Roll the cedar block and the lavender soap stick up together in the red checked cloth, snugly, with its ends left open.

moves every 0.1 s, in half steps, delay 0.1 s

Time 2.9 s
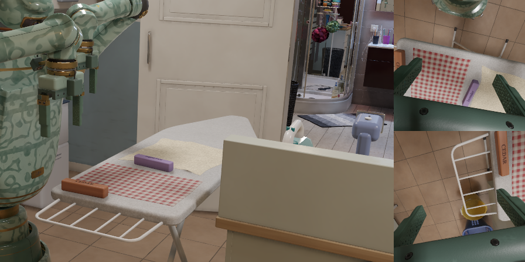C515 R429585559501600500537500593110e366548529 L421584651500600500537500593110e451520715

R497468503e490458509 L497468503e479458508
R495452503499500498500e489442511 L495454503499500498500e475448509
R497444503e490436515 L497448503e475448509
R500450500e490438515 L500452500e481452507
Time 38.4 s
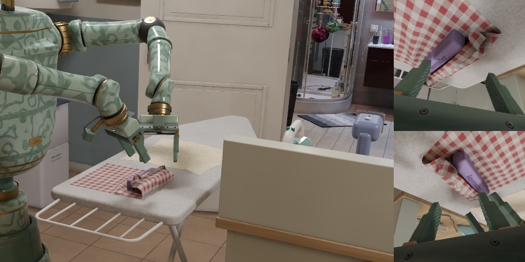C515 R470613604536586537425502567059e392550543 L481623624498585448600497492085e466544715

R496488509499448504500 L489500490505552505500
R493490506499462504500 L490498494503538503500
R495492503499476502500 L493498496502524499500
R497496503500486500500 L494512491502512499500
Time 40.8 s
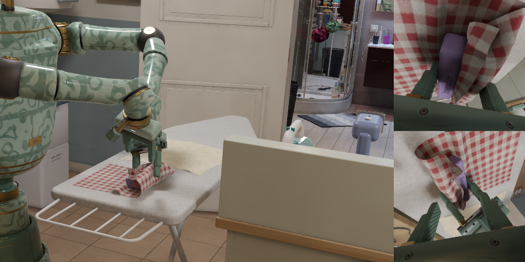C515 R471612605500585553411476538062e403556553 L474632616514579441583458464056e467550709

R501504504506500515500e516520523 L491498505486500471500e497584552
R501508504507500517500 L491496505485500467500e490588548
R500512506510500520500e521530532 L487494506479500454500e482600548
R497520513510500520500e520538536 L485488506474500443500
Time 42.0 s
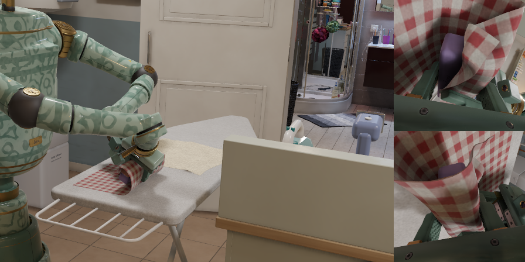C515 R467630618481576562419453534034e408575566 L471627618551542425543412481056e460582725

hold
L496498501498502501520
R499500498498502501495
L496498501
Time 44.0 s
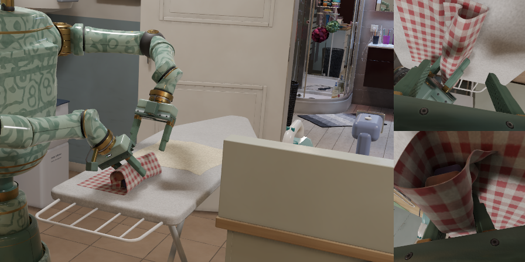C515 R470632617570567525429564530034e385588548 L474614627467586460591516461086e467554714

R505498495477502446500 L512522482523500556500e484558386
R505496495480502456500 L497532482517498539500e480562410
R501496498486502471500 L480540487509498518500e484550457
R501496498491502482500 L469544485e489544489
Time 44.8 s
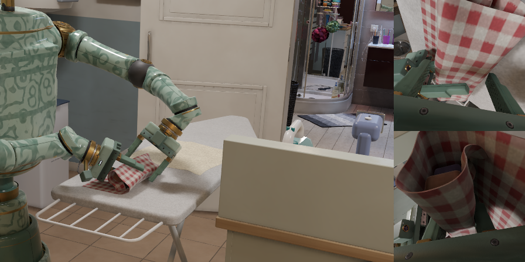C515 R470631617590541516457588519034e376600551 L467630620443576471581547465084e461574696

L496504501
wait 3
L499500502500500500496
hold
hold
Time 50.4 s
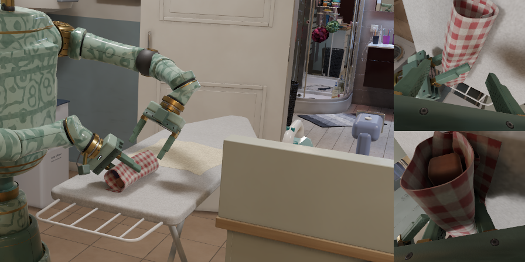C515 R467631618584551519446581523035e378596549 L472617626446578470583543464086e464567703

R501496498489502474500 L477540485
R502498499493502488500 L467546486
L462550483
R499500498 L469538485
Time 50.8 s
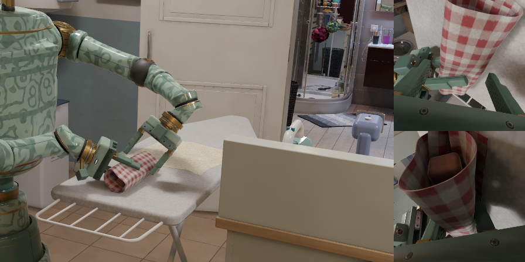C515 R467630618590541516457588518034e375600551 L465627622442576471581547465086e462575700

L483520492500500500468
L493508498
hold
hold
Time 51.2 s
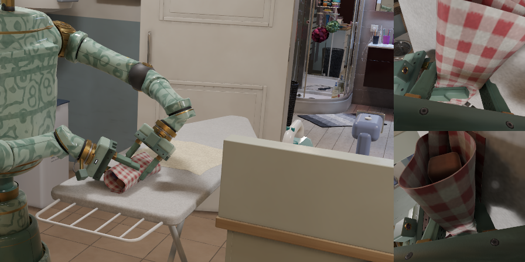C515 R467631618590541515456588518034e375600551 L463630621442576471581547465058e461576699

R500498500502500499518
L498500501500500500495
hold
hold
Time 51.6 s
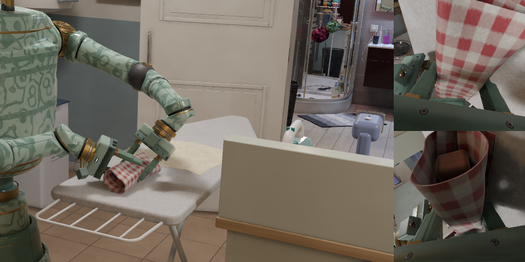C515 R468629618591539515458589519051e375600551 L463630621443576470581547465058e461576699

R490510501
R458494499 L500500500499500498500
R422474494499500504511 L500502500498500494500
R418458487504500514500 L499504498491500482500
R434452485512500528500e484452457 L500512500486500471500
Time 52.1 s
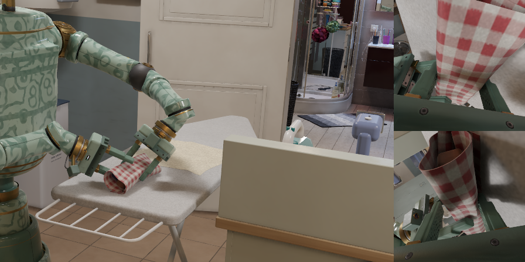C515 R455624616589544516454586520062e368598545 L463631621448579469584541464058e461577702

R454448481518500543500 L504518501484500465500
R469442477523500556500 L506520500483498461500
R485438473524498560500 L506520498486498464500
R499438471524498560500 L504516499488500472500
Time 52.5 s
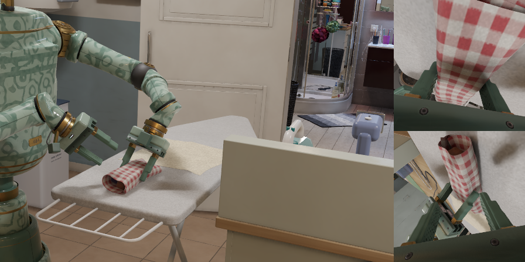C515 R448613612571566524430564530062e371580536 L464634621469586459591515461058e462579712

R508446475522500552500 L504512499491500482500
R511456480517500539500 L504510501494500487500
R509474487510500522500
L502508499
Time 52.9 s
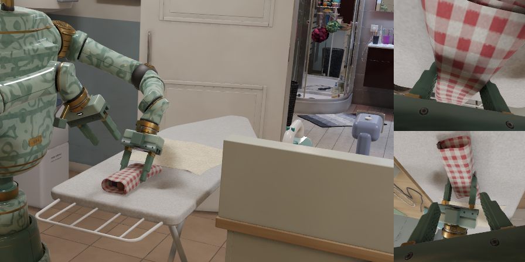C515 R449603607546582534413533537062e376567534 L464635621480586454592500460058e461580715

R502498499501500502500
hold
hold
L500500500500500500500
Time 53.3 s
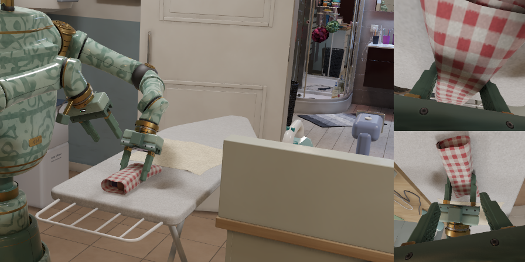C515 R449602607544583535413531538062e376567534 L464635621480587454592500460058e462580715

hold
hold
hold
R496502485502500506505 L502500499500500500520
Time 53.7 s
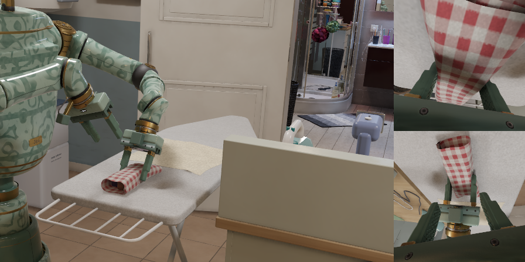C515 R449602607544583535413531538062e376567534 L464634621480587454592500460058e462580715

R493504465502500514512 L502498501500500500522
R490506449502500522500 L505486509
R487508437503500526507 L510470520502498499504
R487506435503502528500 L515454533
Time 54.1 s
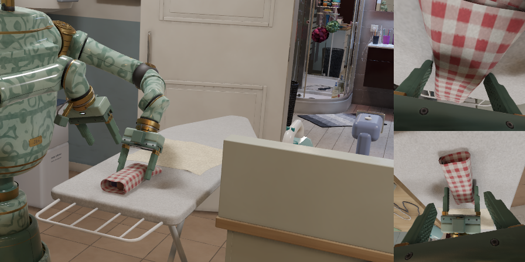C515 R448604596531588537409517538081e373564532 L465631623480587454592500461084e462578718

R487506437503502528503 L516442543
R489504451503500520500 L521440563504502499500
R491504467502500514500 L523442579506502498500
R495502483 L525444586506500498500
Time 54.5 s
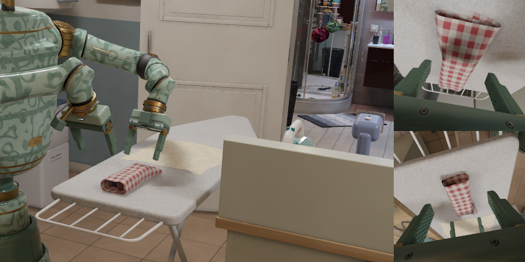C515 R445605585517590539408501539084e371562531 L470619636481588456592500461084e463569729

L526446588508500498500
L524450583508500498500
L521456571506502498500
L514468552504502499500
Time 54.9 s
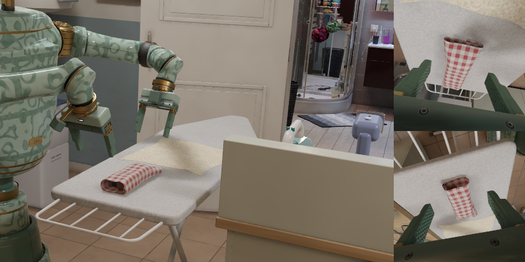C515 R445605584516591539408500539084e371562531 L475608653483590460592500461084e461562743

L509480533504500499500
L504492515
L502498506
hold
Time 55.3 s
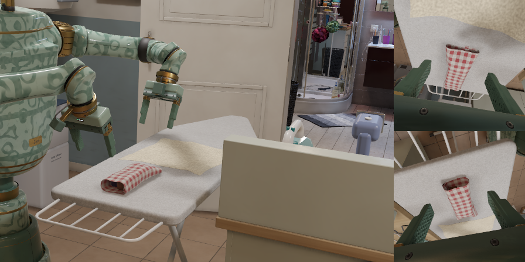C515 R445605584517591539408500539084e371562531 L476605658484591462592500461084e460560746

hold
hold
hold
hold
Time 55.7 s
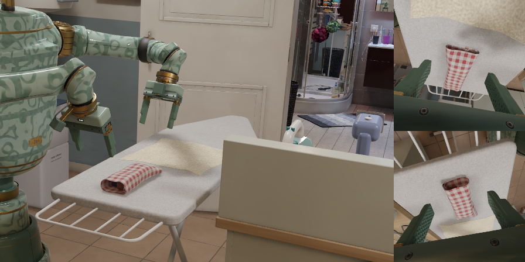C515 R445605584517591539408500539084e371562531 L476605658483591462592500461084e460560746

hold
hold
hold
hold
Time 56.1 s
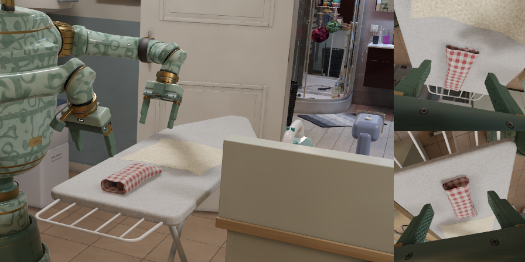C515 R445605584517591539408500539084e371562531 L476605658483591462592500461084e460560746

done
